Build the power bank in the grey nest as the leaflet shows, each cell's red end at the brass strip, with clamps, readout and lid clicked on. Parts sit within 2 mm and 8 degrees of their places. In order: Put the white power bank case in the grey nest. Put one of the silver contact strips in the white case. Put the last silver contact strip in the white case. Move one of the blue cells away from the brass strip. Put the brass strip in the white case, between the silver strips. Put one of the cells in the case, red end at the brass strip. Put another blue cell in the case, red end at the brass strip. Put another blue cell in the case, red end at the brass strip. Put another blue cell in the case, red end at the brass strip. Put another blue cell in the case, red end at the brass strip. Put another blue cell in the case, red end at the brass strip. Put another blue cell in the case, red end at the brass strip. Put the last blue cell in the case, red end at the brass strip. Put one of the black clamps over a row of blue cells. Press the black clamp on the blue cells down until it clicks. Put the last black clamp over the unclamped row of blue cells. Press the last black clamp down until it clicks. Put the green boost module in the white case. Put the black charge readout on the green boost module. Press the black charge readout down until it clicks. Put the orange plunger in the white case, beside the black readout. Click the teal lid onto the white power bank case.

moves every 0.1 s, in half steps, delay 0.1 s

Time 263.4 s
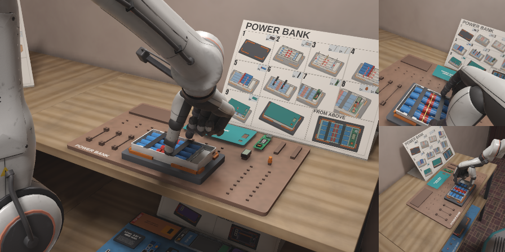C526 R501616474471594517551500586044t521522677i521611678m509562605r486557594l470555584e448502369

R503492501499500496500t500506500i500491500
R501494504496498495500i500495500
R501496504t500505500i500494500
R501498504499498496500t500505500i500496500
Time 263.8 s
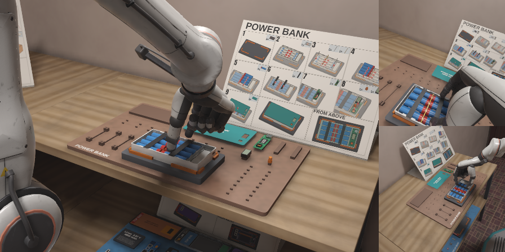C526 R501615474473595515550501587034t521527677i521605678m509562605r486557594l470555584e447501368

hold
Ri500497500
R501502497t501505499i501494499m500500496r500500496l500501497
R501506497t500501500i500499500m500500501r499500500l500500501
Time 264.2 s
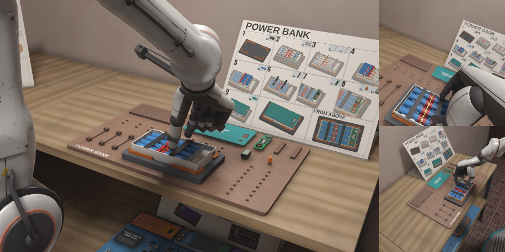C526 R502615475474596514549500587027t521532677i522600678m509562604r486557593l470556583e447501368

R499512498r500500501l500500501
R500514500
R499516498
R497522499i500502500
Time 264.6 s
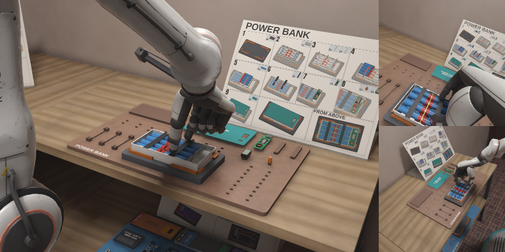C526 R502617475474596515550500587027t522532677i522599678m509562606r486557594l469556584e448501369

R497524499i499503500
R497526499498500501500
hold
Ri498504501
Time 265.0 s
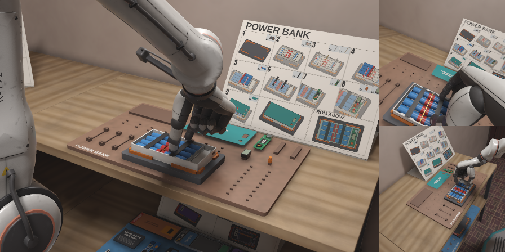C526 R502617475474595514550501587027t523532676i522598677m509562606r486557594l469556584e449501370

Rt498501500
Rt498503500i499501501m500500499r500500499
R495524498t499505500i500498500m500500496r500500496l501501497
R495514498m500499495l501501496
R497500499m500500495r500500496
R501486502t499503500i499498500m500500496r500501496l500500497
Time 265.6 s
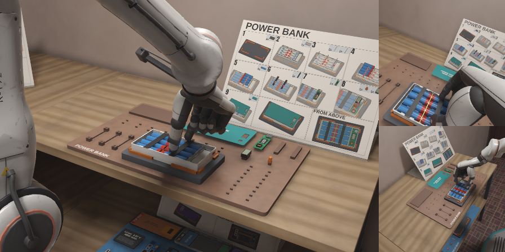C526 R502617474474596514550501587025t522533677i522599678m509561601r486557590l470557581e448502369

R511474507i499500500r500501498
R531476515501500497500t500498500i500502500m499500500r499500500l501500500
R554490525501500496500t500495500i500505500m499500503r499500503l500500502
R577498538498500494500t500493500i500507500m500500507r500498504
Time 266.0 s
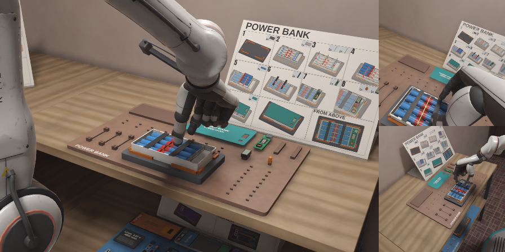C526 R506613477475596514550500587024t522535677i522598678m509562599r486557588l470557580e451502372

R595500547497500492500m500499505r500500503l500500502
R603500550499502490500m500500503r500500503l500500502
R604500552500502489500m500501501l500500502
R606498551500502489500m500501501r500500502
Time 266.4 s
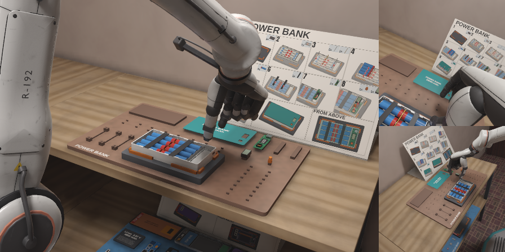C526 R527613487480597512549500587033t522529677i522605678m509561605r486557592l469557582e465506385

R600500549500502489500l501499501
R588510543500500489500l501499501
R572522534501500491500l501499501
R546528522502502493500
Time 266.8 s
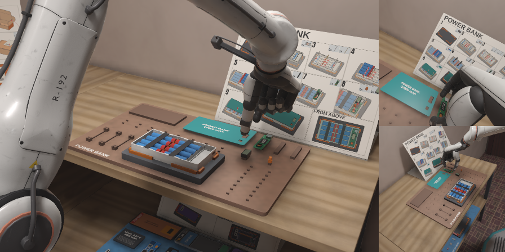C526 R548615497485598510549499587034t522529677i522605678m509562605r486557594l470556584e478513396

R523524511
R508512504
hold
hold
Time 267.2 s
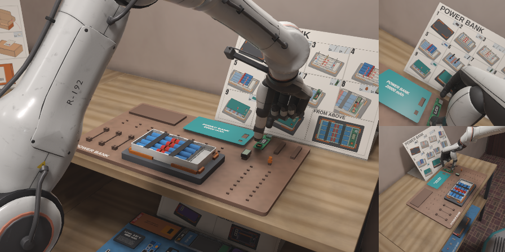C526 R553620500487599510550497587034t522528677i522605678m509562605r486557594l470555584e480515398

hold
hold
hold
R497498497
hold
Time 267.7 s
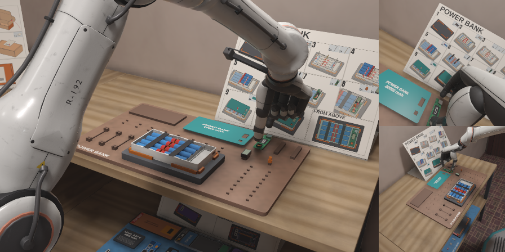C526 R553620500488599511550497587034t522528677i522605678m509562605r486557594l470555584e480515398

hold
hold
R497502499
R497506499
R497512499
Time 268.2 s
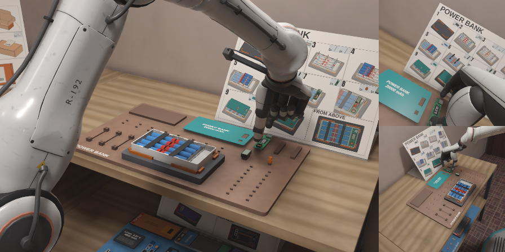C526 R553621500488599511550497587034t522528677i522605678m509562605r486557594l470555584e480515398

R499514498
R499512498
R499508498
hold
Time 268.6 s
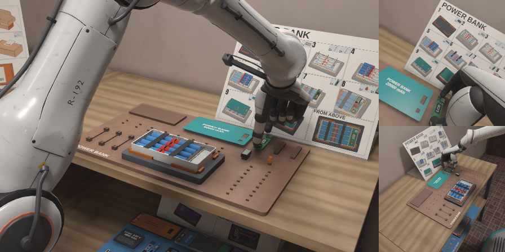C526 R553624500488599511550497587034t522528677i522605678m509562605r486557594l470555584e481516399

hold
Rt500503500i500498500
Rt500505500i500496500
hold
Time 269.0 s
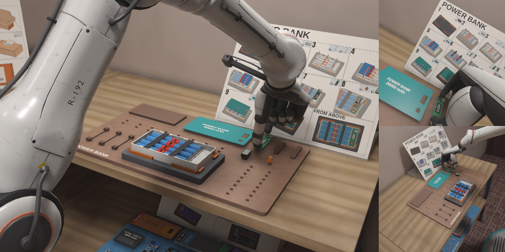C526 R553624500488599511550497587030t522531677i522603678m509562605r486557594l470555584e481516399

Rt499504500i499496500
Rt499504500i499501500
Rt500499500i500501500
Rt500503499i501496499m500500499r500501498l500500499
Rt500504499i501494499m500499495r500500496l501500496
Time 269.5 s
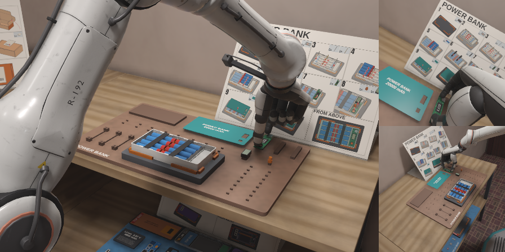C526 R553624500488599511550497587027t522534677i521603678m509562605r486557594l470555584e481516399

Rr500500496
Rm500500495r500500496l501501496
Rm500500495r500500496l500501497
Rr500501496l500501497
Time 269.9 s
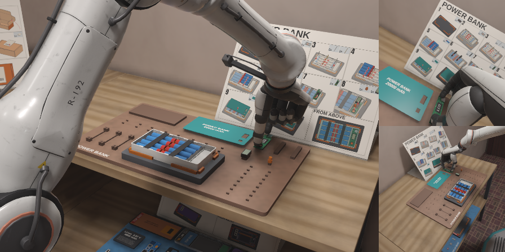C526 R553624500488599511550497587027t522534676i522603678m509562599r486557589l470556580e481516399

Rm500501496r500501497l500501497
hold
Rr499502498
R499496498
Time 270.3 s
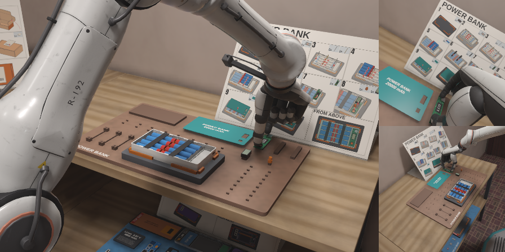C526 R553624500488599511550497587028t522534676i522603678m509563595r486558585l470557576e481516399

R497486497
R490472491
R473456478499500498500
R456452465499500496500
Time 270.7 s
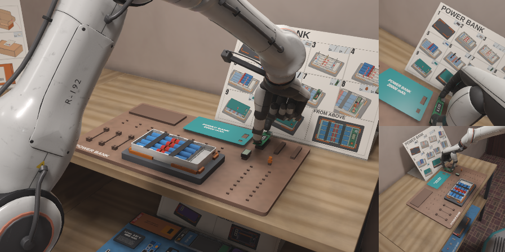C526 R550618497488599511550497587028t521534677i522602678m509563595r486559584l469557576e477513395

R436462451499500496500
R421476439499500496500
R412488432497500497500
R409494430496498495500
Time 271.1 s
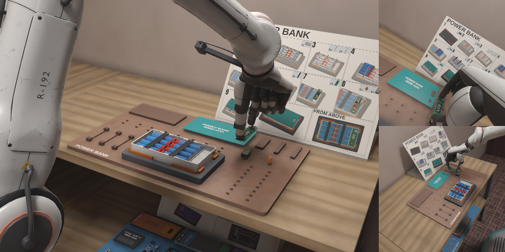C526 R535613485492599511550495586028t521534677i522602678m509563595r486559584l469557576e462505382

R410500432496498495500
R414500433497498497500
R424502442496498499500
R441502453496498499500
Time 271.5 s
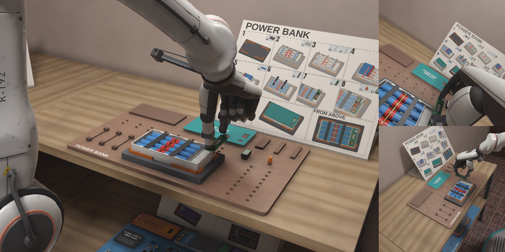C526 R517612472496599510550493586028t521534677i522602678m509563595r486559584l469557576e446501367

R461508469
R479510482
hold
R497502499498500501500
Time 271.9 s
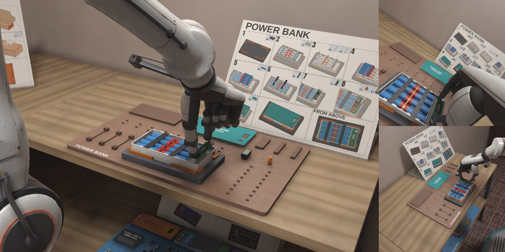C526 R511614467497600509549494587028t521533677i522602678m509563595r486559584l469557576e442501363

R500500500
hold
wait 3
R502500499
hold
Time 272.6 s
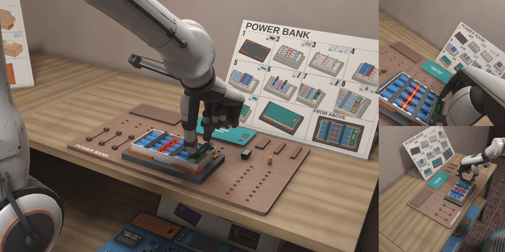C526 R511614467497600508549495587028t521534677i522602678m509563595r486559584l469557576e443501363

hold
hold
R500506500
R503512501503498501500
R500516500
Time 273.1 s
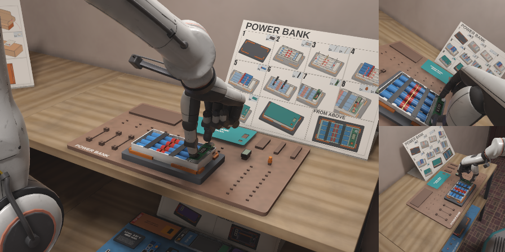C526 R512615467496600508549495587028t521534677i522602678m509563595r486559584l469557576e444501364

R499514498
R499510498
R500504500
R498502501
